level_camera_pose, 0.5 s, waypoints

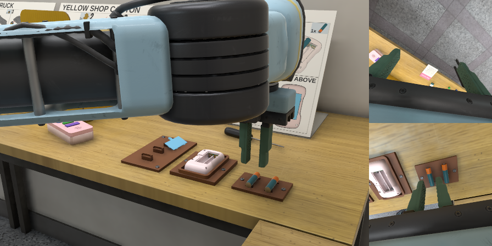R 116 291 622, 0 100 0, 86 0 -51, 21. L -508 73 698, 0 100 0, -100 0 10, 110. Camera 1145, 0 34 94, 100 1 0
R529573406500600500586500449021 L373518424500600500400500510110

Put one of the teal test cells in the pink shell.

R529581406
